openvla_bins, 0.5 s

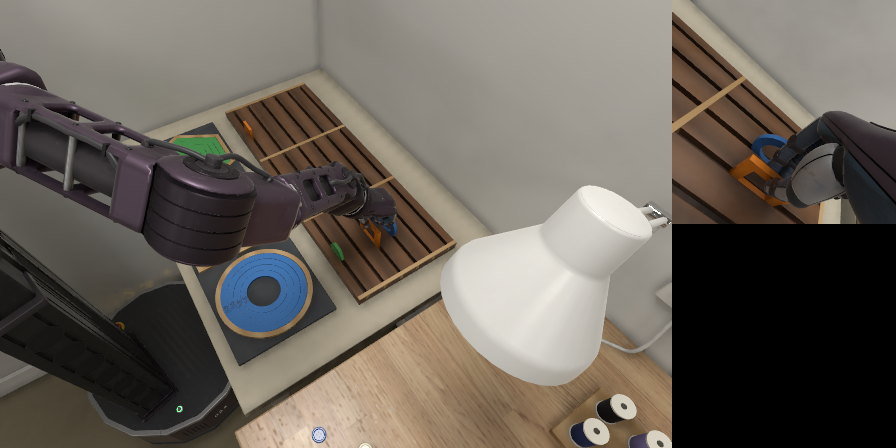R 69 -5 784, 1 58 82, 85 -43 30, 4, tips 13 29 105, 20 46 106, 5 46 106, -8 34 56, -18 33 50. Base. Camera 1567, -1 -58 -82

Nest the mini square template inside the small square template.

128 117 112 128 128 128 0 129 137 125 127 123 126 128 125 126 128 128 125 128 128 126 128 128 128
